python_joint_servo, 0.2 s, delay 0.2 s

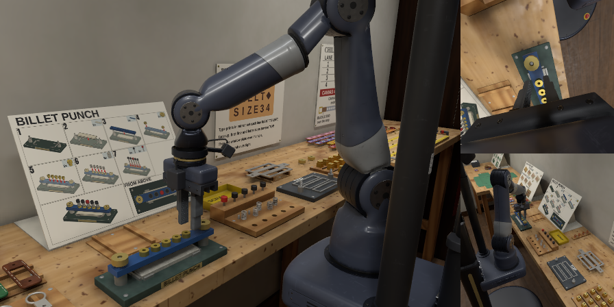R joints -51 21 98 0 60 -39, 300 301 82, 0 0 -100, -100 0 0, 27. Torso joints 451. Base. Camera -239 779 413, 65 -72 -26, -74 -68 3
arm.servo_j([-0.895, 0.372, 1.711, 0.002, 1.055, -0.677])
arm.gripper.move(0.027)
torso.move(0.451)
base.move(0.000, 0.000, 0.000)

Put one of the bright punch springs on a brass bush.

arm.servo_j([-0.718, 0.239, 1.866, 0.004, 1.032, -0.791])
arm.gripper.move(0.023)
